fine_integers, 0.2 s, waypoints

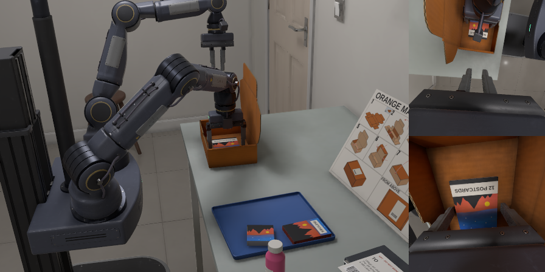R 478 108 20, 0 0 -100, 100 -1 0, 102. L 482 285 240, -4 -21 -98, -100 -5 6, 22. Base. Camera 273 -1359 733, 8 91 -42, 99 -11 -6
47768,10844,1955,-22268,-22143,68,10183,48230,28502,24041,21442,-20304,1679,2201,0,0,0

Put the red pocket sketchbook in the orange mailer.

47766,10829,4666,-22267,-22143,56,10183,48245,28491,24037,21450,-20310,1669,2201,-4,22,1
